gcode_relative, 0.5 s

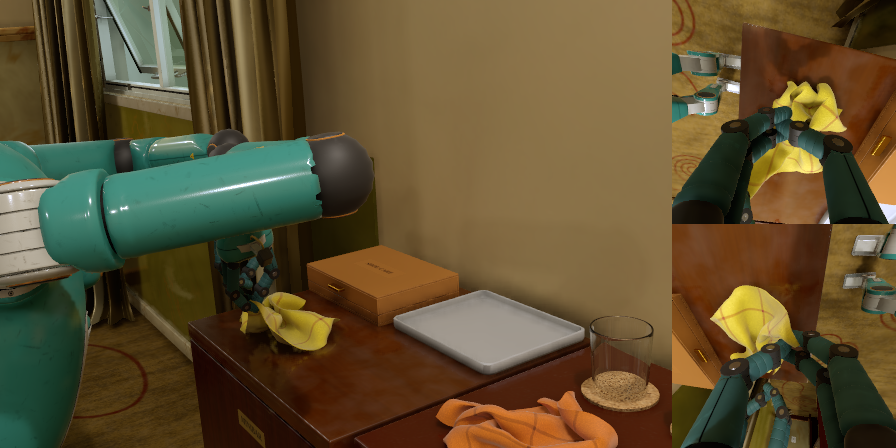R 418 -5 98, 16 21 -96, -99 -1 -17, 0, tips 0 0 144, 12 9 145, -12 2 147. L 452 124 84, -1 0 -100, 99 15 -1, 0, tips 0 -1 140, 12 1 144, -12 4 142. Base. Camera -37 -1070 520, 48 84 -26, 85 -51 -7

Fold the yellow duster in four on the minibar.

T1 G91 G1 X11.4 Y-14.7 Z32.8 A1.0 B-0.5 C-0.3 S0.0
T2 G91 G1 X0.6 Y6.1 Z4.6 A-2.3 B-0.1 C-0.8 S57.1
T2 M100 (thumb) 0.0 24.8 0.0
T2 M100 (index) 0.0 -23.3 -0.8
T2 M100 (middle) 0.0 -22.9 -1.1
